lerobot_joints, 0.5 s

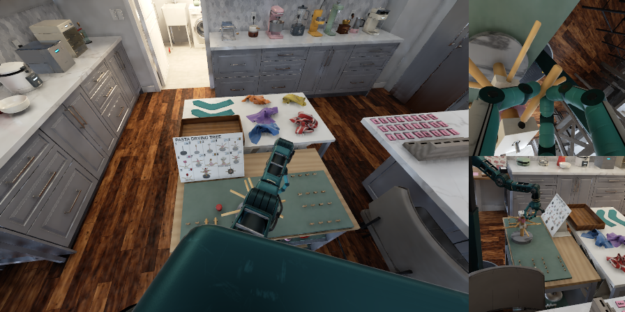R joints 100 50 43 7 -85 139, -43 -493 270, -26 42 -87, -45 74 50, 6, tips 0 -18 151, 7 4 148, -7 4 148. Torso joints 814. Base. Head -75 50. Camera 49 -75 975, 16 -62 -77, -97 -25 0
{"j1.pos": 100.0, "j2.pos": 49.9, "j3.pos": 43.3, "j4.pos": 6.6, "j5.pos": -85.5, "j6.pos": 138.7, "grip.pos": 4, "thumb_x.pos": 0.0, "thumb_y.pos": -18.1, "thumb_z.pos": 151.4, "index_x.pos": 6.8, "index_y.pos": 3.9, "index_z.pos": 147.7, "middle_x.pos": -6.5, "middle_y.pos": 3.8, "middle_z.pos": 148.0, "t1.pos": 814.0, "forward.pos": 0.0, "left.pos": 0.0, "turn_left.pos": 0.0, "pan.pos": -75.3, "tilt.pos": 50.0}

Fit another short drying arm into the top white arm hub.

{"j1.pos": 99.9, "j2.pos": 48.6, "j3.pos": 46.2, "j4.pos": 6.8, "j5.pos": -87.2, "j6.pos": 140.3, "grip.pos": 0, "thumb_x.pos": 0.0, "thumb_y.pos": -3.0, "thumb_z.pos": 144.1, "index_x.pos": -3.4, "index_y.pos": -1.9, "index_z.pos": 141.0, "middle_x.pos": 3.7, "middle_y.pos": -1.8, "middle_z.pos": 141.6, "t1.pos": 814.0, "forward.pos": 0.0, "left.pos": 0.0, "turn_left.pos": 0.0, "pan.pos": -75.3, "tilt.pos": 50.0}
